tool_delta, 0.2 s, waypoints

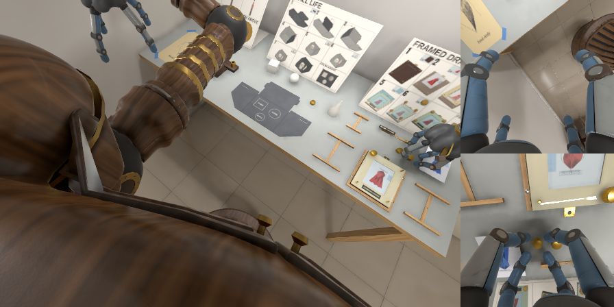R 756 702 324, 0 100 0, 0 0 100, 43, tips 0 -32 179, 32 0 179, 0 32 179, -32 0 179. L -359 416 642, 0 100 0, 89 0 -45, 195, tips 0 110 179, 110 0 179, 0 -110 179, -110 0 179. Base. Camera 734, 0 90 43, 100 0 0

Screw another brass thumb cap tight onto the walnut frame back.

R500501510500500500499t500500500i500500500m500500500r500500500 L500500500500500500500 B500500500
